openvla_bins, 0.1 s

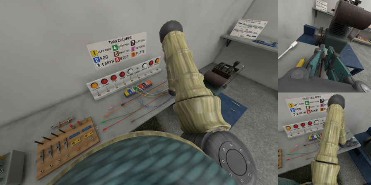R 491 -45 971, 79 -14 59, 53 64 -56, 11. Base. Head -26 49. Camera 744, 0 -66 -76

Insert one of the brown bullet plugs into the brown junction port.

116 123 122 122 129 129 0 128 128 128 128 128
